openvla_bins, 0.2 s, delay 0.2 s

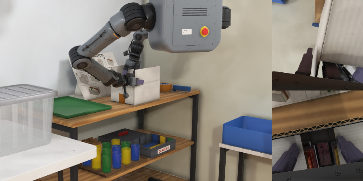R -45 -79 2650, -25 90 37, 63 -14 76, 94. L 20 -51 2504, 61 3 79, -78 -12 61, 26. Base. Camera 551, 1 -98 -19

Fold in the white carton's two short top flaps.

128 128 128 128 128 128 254 124 116 121 128 126 128 71 128 128 128
